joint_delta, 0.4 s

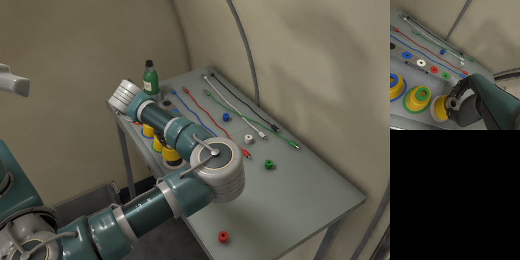R joints 101 15 -93 109 -115 100 -69, 499 64 94, 1 1 -100, 94 -33 1, 23, tips 15 27 124, 24 65 125, 6 67 125, -10 43 56, -22 42 51. Torso joints 625. Base. Camera 75 -530 794, 49 56 -67, 75 -66 0

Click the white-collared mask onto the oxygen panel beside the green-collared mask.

R497503499499499496498485t501510497i499495499m500494499r500500500l500500500 B500500500
